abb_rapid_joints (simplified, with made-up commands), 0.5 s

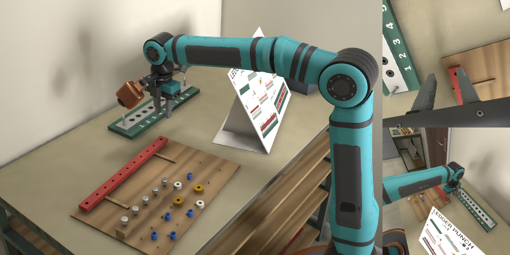R joints -8 6 94 0 80 -86, 716 88 111, 1 -1 -100, -100 -7 -1, 34. Base. Camera -144 1001 878, 53 -65 -55, -78 -63 0
MoveAbsJ [-7.8,6.1,93.7,-0.4,79.6,-86.0], v10, fine, tool0;
g_MoveTo 33.8;
Set_base [0.0,0.0,0.0];

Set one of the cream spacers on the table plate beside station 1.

MoveAbsJ [-20.4,-3.0,105.2,0.0,77.6,-73.5], v400, fine, tool0;
Set_base [0.0,-0.1,0.0];
